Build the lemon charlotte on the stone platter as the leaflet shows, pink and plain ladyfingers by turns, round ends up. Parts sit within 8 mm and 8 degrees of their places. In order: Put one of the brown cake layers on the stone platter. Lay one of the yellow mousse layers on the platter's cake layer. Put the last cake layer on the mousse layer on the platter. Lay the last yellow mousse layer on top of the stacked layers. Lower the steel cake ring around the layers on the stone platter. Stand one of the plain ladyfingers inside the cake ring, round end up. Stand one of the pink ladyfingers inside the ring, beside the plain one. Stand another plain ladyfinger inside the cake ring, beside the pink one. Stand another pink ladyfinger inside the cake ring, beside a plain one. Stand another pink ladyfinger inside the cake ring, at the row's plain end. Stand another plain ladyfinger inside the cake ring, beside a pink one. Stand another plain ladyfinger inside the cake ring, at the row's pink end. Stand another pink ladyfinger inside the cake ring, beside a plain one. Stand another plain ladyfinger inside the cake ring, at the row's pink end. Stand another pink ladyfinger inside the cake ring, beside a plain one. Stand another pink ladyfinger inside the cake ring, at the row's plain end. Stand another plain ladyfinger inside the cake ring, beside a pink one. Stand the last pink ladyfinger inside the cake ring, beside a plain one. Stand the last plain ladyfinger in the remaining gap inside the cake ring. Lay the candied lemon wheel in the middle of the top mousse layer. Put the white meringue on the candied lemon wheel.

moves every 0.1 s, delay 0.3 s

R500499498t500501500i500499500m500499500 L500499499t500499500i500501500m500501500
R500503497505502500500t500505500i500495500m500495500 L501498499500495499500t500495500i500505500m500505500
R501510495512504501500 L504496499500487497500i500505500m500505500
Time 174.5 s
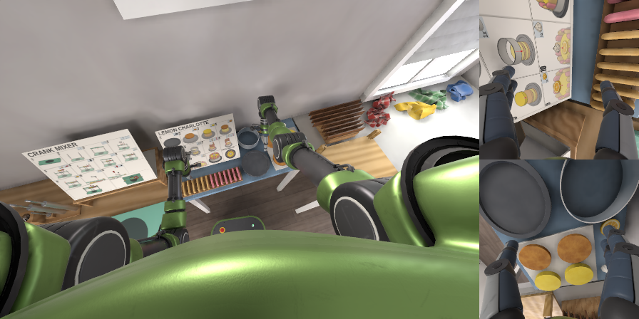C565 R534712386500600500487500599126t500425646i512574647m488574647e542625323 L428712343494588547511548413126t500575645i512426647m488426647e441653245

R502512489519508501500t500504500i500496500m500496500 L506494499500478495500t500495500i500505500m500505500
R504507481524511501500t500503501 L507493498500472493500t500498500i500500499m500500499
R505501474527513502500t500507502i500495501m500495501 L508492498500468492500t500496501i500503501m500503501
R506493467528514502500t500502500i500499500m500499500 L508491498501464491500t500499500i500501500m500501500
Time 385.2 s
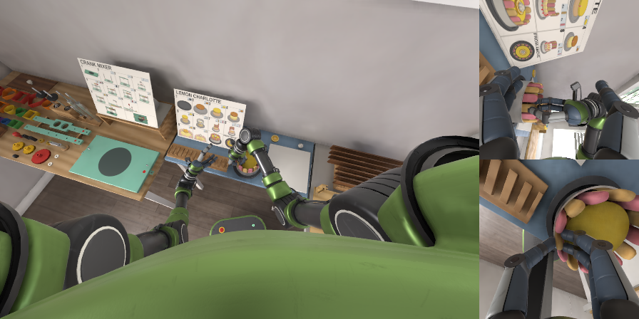C565 R496708345503600500591497542006t500488644i512511646m488511646e544651273 L462694355567499575500400500116t500567646i512434647m488435647e439652252

R500498499t500497500i500503500m500503500
R501492499t500496499i500504499m500503499
R501486499t500491500i500509500m500508500
R501481499t500491501i500510500m500510500
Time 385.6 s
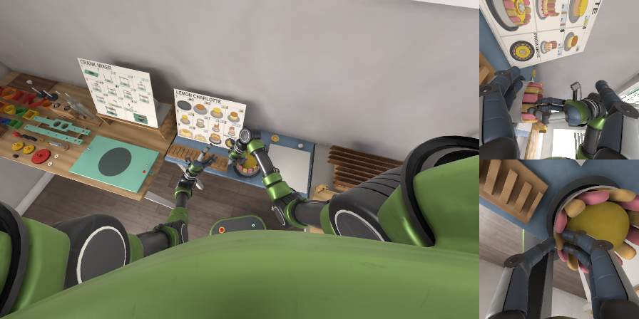C565 R496708345503600500591497542008t500487645i512512647m488512647e544651273 L462694355567499575499400500116t500567646i512434647m488435647e439652252

R500480499
R500484499t500496501
hold
hold
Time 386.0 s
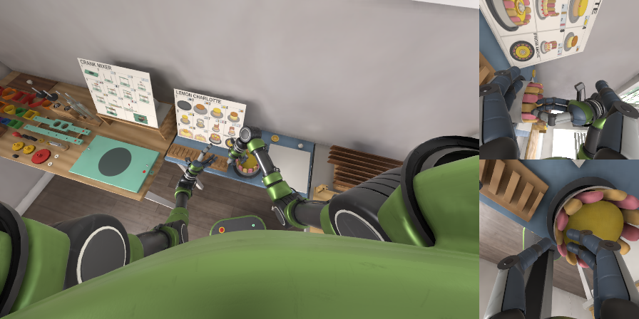C565 R496704345503600500591497542026t500478645i512521646m488521646e544651273 L462694355567499575499400500116t500567646i512434647m488435647e439652251

Rt500499500
hold
hold
R505495502504494502500t500492500i500508500m500508500
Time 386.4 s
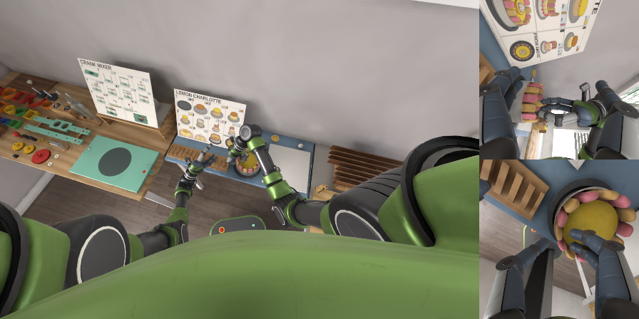C565 R496701345503600500591497542031t500476646i512524646m488524646e544651273 L462694355567499575499400500116t500567646i512434647m488435647e439652251

R510490506509487503500t500486500i500514500m500514500
R519485512518476505500
R527482518526467506500
R533482522531459504500i500503500
R536485525535455500500
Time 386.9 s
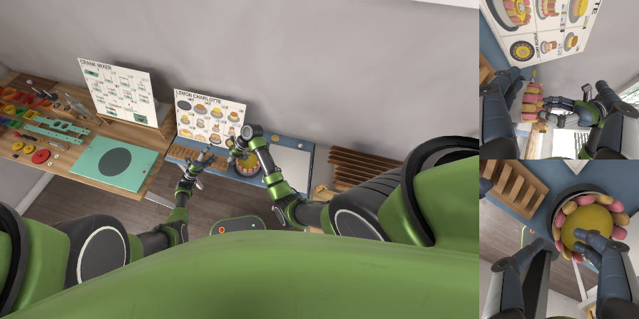C565 R498700346501600505587496549049t500466646i512532647m488532646e545651272 L462694355567499575499400500116t500567646i512434647m488435647e439652251

R537489527536454493500
R537493529536454486500
R537497529533455479500
R538500531530456473500
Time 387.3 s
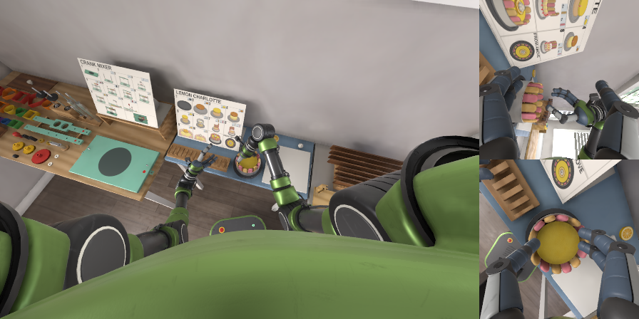C565 R507695354489593535561478576059t500461646i512537646m488537646e548652267 L462693355567499575500400500116t500567646i512434647m488435647e439652252

R539504531526457467500
R540507533521457462500
R540511534514457459500
R540514535506458457500
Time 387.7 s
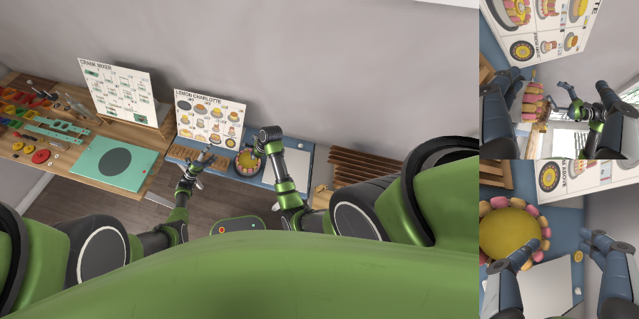C565 R519693364484579559514442580059t500461646i512537646m488537646e549653262 L462694355567499575500400500116t500567646i512434647m488435647e439652252

R539518536498458457500
R539521536492457458500
R538525536485456461500
R538527535480455465500
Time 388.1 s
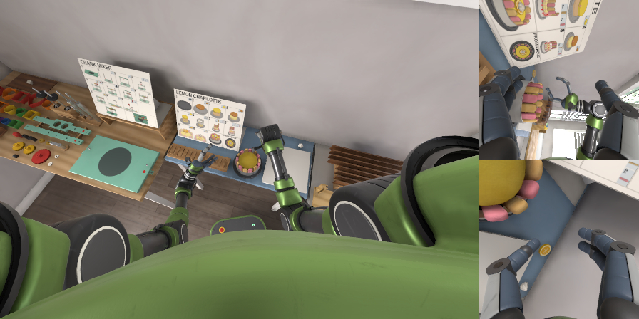C565 R531697375488576564455438564059t500461646i512537646m488537646e549652265 L462693355567499575500400500116t500567646i512434647m488435647e439652252

R537530535475455470500
R536533535472454475500
R535536533470455480500
R532538531470457485500
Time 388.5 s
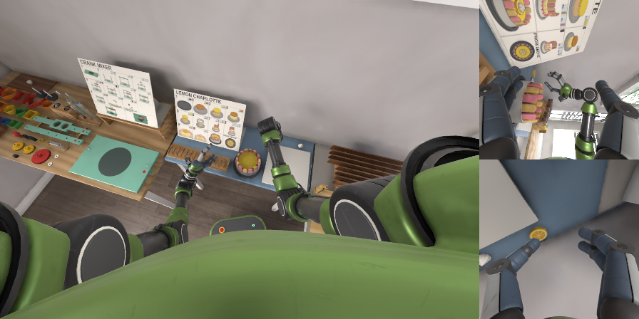C565 R543705385494588547411473538059t500461646i512537646m488537646e547650279 L462694355566499575500400500116t500567646i512434647m488435647e439652251

R527535525474464490500
R520528519480472495500
R512518511487483498500
hold
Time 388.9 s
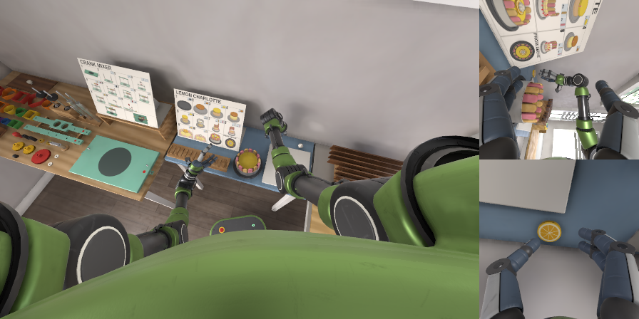C565 R554717395498599515400499497059t500461646i512537646m488537646e546643299 L462694354566499575500400500116t500567646i512434647m488435647e439652251

hold
hold
R500499498500499500500
hold
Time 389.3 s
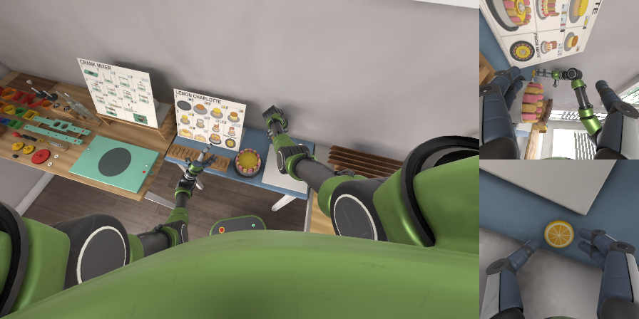C565 R558723398500600500402500478059t500461646i512537646m488537646e546633314 L462694354566499575500400500116t500567646i512434647m488435647e439652251

hold
hold
hold
hold
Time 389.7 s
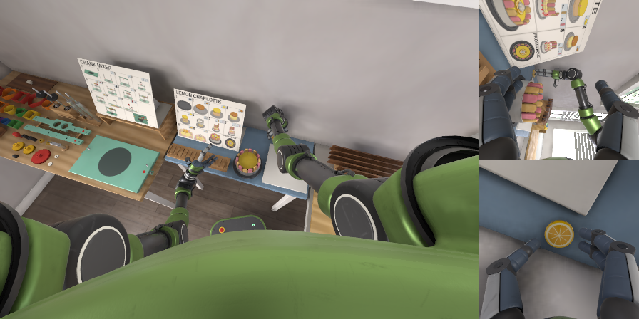C565 R558723398500600499403500477059t500461646i512537646m488537646e546633315 L462694354567499575500400500116t500567646i512434647m488435647e439652251

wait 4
R500501498
R500503498
R500504498
R500505499
R500505499
R500506499
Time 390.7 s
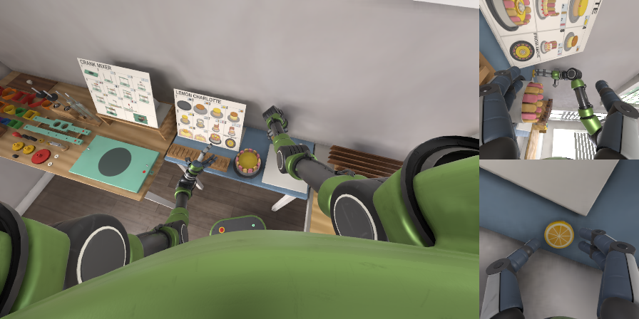C565 R558724398500600499403499477059t500461646i512537646m488537646e546633315 L462694354567499575500400500116t500567646i512434647m488435647e439652251

R500505498
R500504498
R500503498
hold
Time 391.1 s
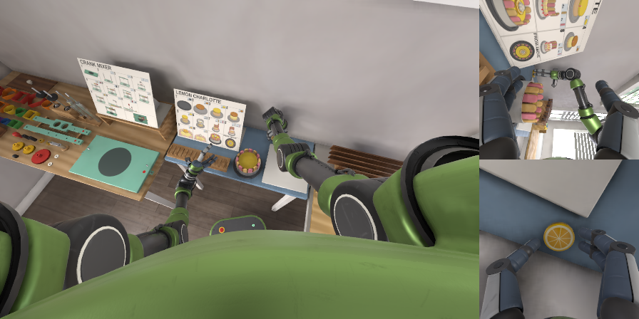C565 R558726398500600499403499477059t500461646i512537646m488537646e546632316 L462694354567499575500400500116t500567646i512434647m488435647e439652251

R500501499
R500501499
hold
R500501498
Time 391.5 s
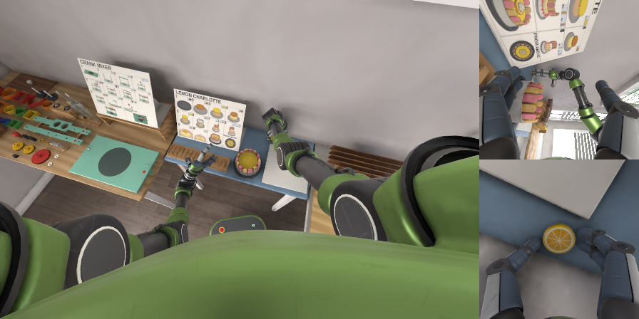C565 R558727398500600499403500477059t500461646i512537646m488537646e546631317 L462694354567499575500400500116t500567646i512434647m488435647e439652251

R500501498
hold
R500499499
hold
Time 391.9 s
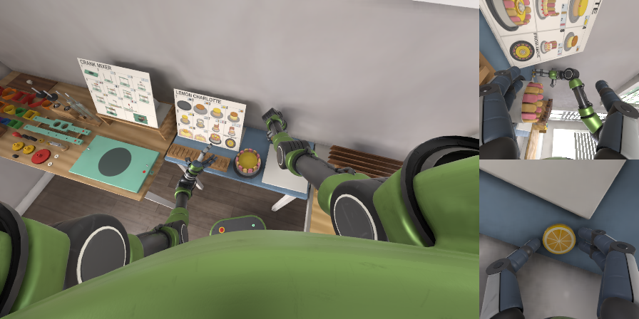C565 R558727398500600499403500477059t500461646i512537646m488537646e546630318 L462694354567499575500400500116t500567646i512434647m488435647e439652251

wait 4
Rt500502500i500498500m500499500
R500499498t500505500i500495500m500495500
R500500498
Rt500505500i500495500m500495500
Rt500505500i500495500m500495500
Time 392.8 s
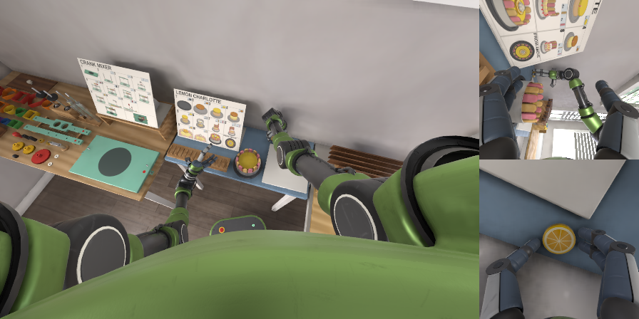C565 R558727398500600499403500477058t500461646i512537646m488537646e546630318 L462694354567499575500400500116t500567646i512434647m488435647e439652251

Rt500505500i500495500m500495500
Rt500505500i500495500m500495500
Rt500501500i500499500m500500501
Rt500504499i500498499m500498499
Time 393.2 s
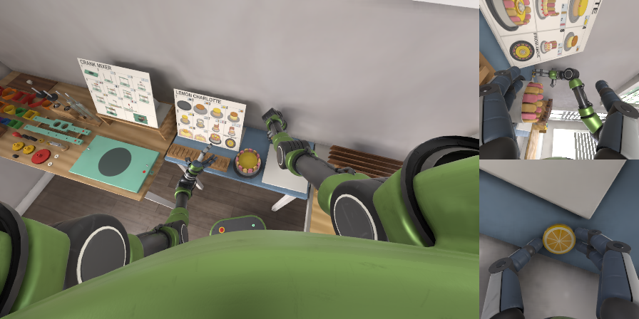C565 R558727398500600500403500477048t500466646i512531647m488531646e546630318 L462694354567499575500400500116t500567646i512434647m488435647e439652251

Rt500505499i500497499
Rt500506499m500497499
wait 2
R500497498
R500494498
R500484498
R498473497
R493462492501497500500
R486455484501495500500
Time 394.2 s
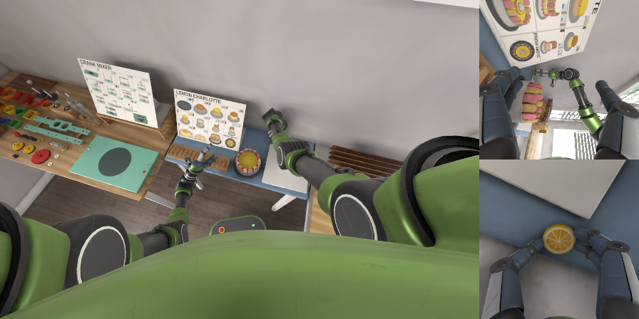C565 R558727398500600500403500477046t500467645i512530646m488530646e546631317 L462694354567499575500400500116t500567646i512434647m488435647e439652251

R477454474500491500500
R469455467500488500500
R463459461499486500500
R460463458500484500500
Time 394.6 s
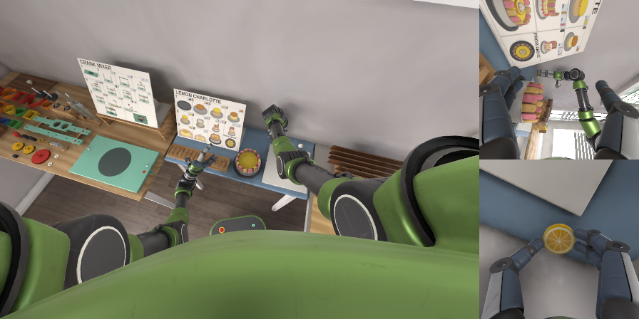C565 R556718396500600500403500475046t500467645i512530646m488530646e546637309 L462694354567499575500400500116t500567646i512434647m488435647e439652251

R458468455499483500500
R457473454500483500500
R455478452499483500500
R454483451499482500500
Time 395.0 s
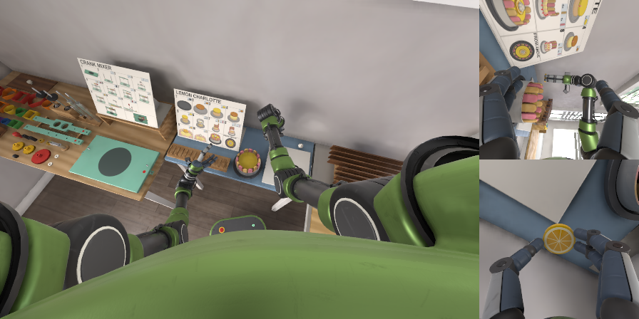C565 R546705386500600500407500462046t500467645i512530646m488530646e544645294 L462693354567499575499400500116t500567646i512434647m488435647e439652251

R453488451499482500500
R454494451500482500500
R454501452500482501500
R457507454500483501500
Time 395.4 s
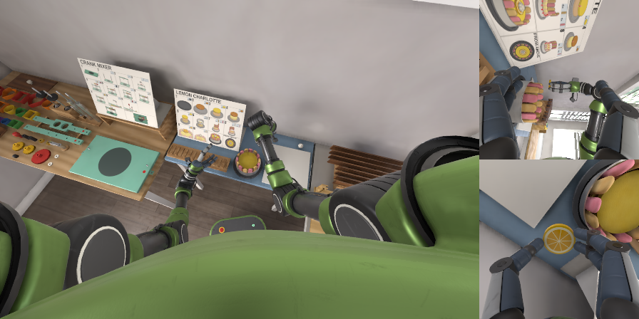C565 R532697373500600500416500446046t500467645i512530646m488530646e543649281 L462693354567499575499400500116t500567646i512434647m488435647e439652251

R464510461500485501500
R473511470499489500500
R484508482
hold
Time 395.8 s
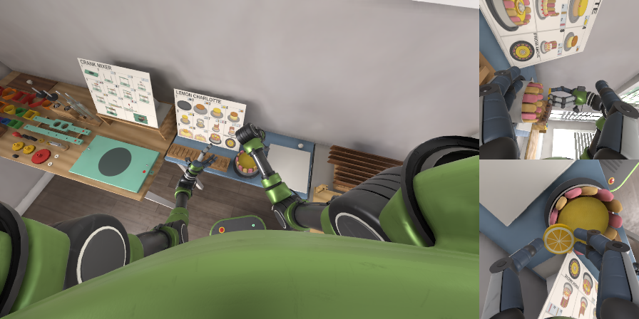C565 R520696360501600500426501433046t500467645i512530646m488530646e544652270 L462694355567499575499400500116t500567646i512434647m488435647e439652252

R497502496500499501500
hold
hold
hold
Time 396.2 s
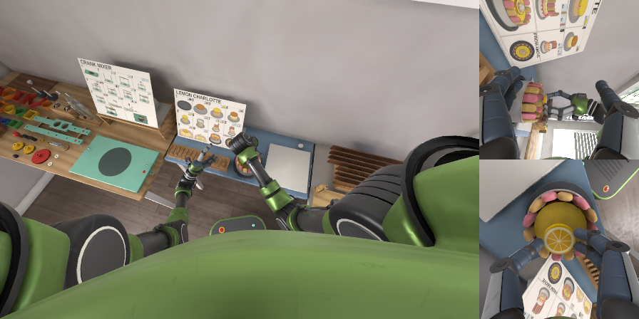C565 R511700351501600500434500425046t500467645i512530646m488530646e545652266 L462694355567499575499400500116t500567646i512434647m488435647e439652252

hold
hold
hold
R501500500
hold
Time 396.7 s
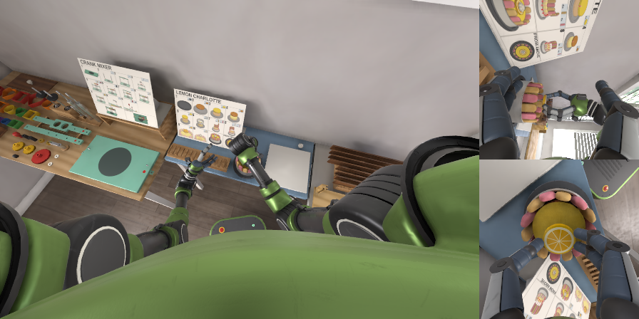C565 R511700351500600500434500424046t500467645i512530646m488530646e546652265 L462694355567499575500400500116t500567646i512434647m488435647e439652252

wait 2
R500502499
R500505499
R500512499
R500517499
R500520498
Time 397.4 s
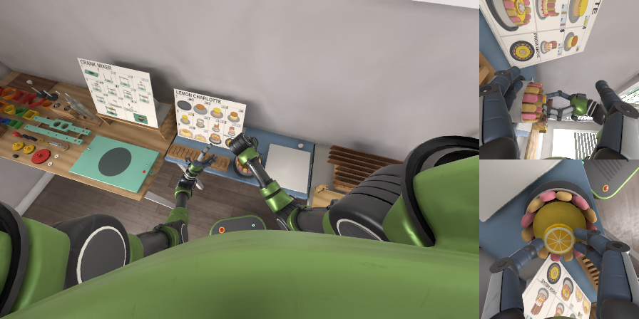C565 R511700351500600500434500424046t500467645i512530646m488530646e546652265 L462694355567499575499400500116t500567646i512434647m488435647e439652252

R500519498
R500514499
R501509499
hold
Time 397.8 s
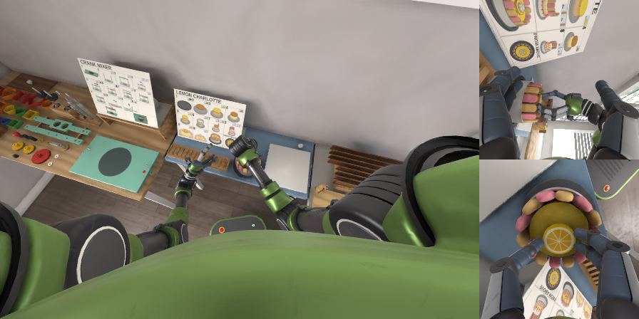C565 R511705351500600500434500424046t500467645i512530646m488530646e546652265 L462694355567499575499400500116t500567646i512434647m488435647e439652252

hold
R500501499
hold
R500500499
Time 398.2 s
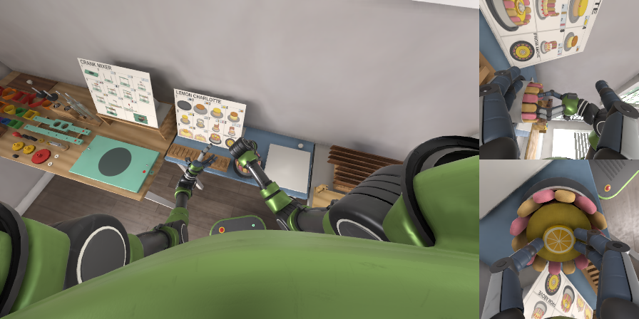C565 R511708351500600500435500424046t500467645i512530646m488530646e546652265 L462694355567499575499400500116t500567646i512434647m488435647e439652252

hold
Rt500503500m500498500
Rt500501500i500499500m500499500
R501499499t500499500i500501500m500501500
Rt500498500i500502500m500502500
R501498499t500498500i500502500m500502500
R500494499
R501488500i500502500m500502500
R508480502500502500500
R519474507500506500500
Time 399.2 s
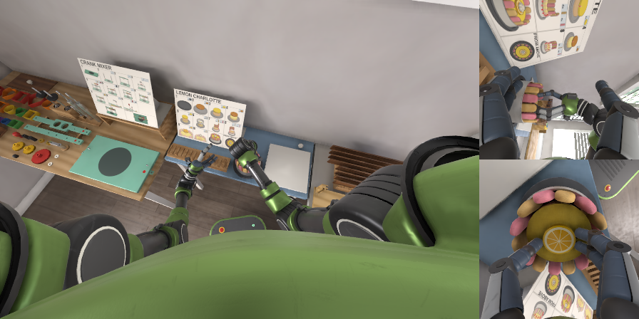C565 R511708351500600500434500424050t500465646i512532646m488532646e546652265 L462694355567499575499400500116t500567646i512434647m488435647e439652252

R540477514501512501500
R559484522501519502500
R575494528502524502500
R583502531502527502500
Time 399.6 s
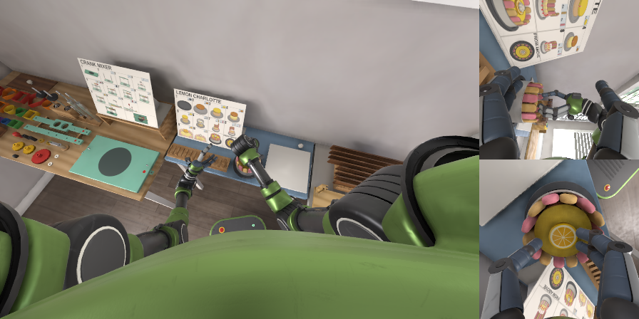C565 R514703352500600500432500426052t500465646i512533646m488533646e546652265 L462694355567499575499400500116t500567646i512434647m488435647e439652252

R586508532502528502500
R587512532502528501500
R587515533503528501500
R587519532503528500500
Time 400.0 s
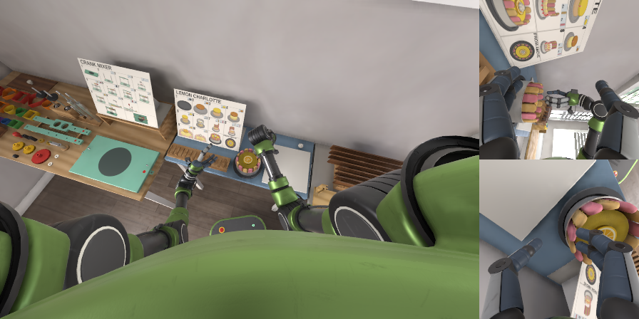C565 R535701361497600502417499445052t500465646i512534646m488533646e547652267 L462694355567499575500400500116t500567646i512434647m488435647e439652252

R586522532503528500500
R586525532503528500500
R584528531503527500500
R580530530504526500500
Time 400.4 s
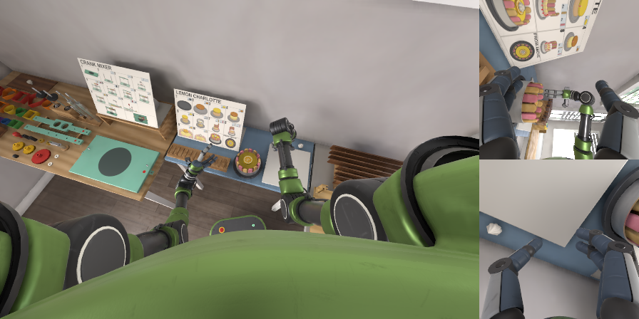C565 R561706371496600505404498472052t500465646i512534646m488533646e550651275 L462694355567499575500400500116t500567646i512434647m488435647e439652251

R567527524503522500500
R552522518503517499500
R532514511
R516507505501505499500
